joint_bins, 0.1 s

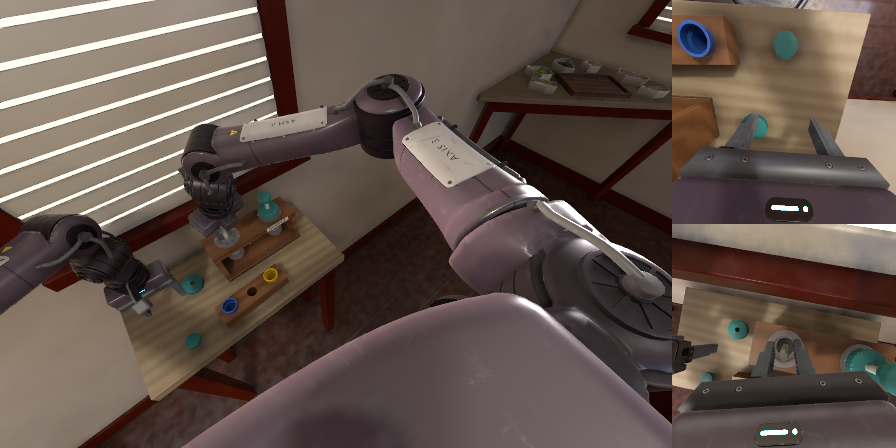R joints 90 15 -103 78 -60 -12 -52, 602 4 173, 35 15 -92, 40 -92 0, 26. L joints 74 34 -92 75 -76 -10 136, 535 196 81, 0 0 -100, -11 99 0, 73. Torso joints 804. Base. Camera 120 -38 707, 50 -32 -80, -53 -85 0

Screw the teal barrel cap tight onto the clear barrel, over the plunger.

133 130 131 131 123 130 130 61 129 120 128 118 127 129 128 168 128 128 128 128
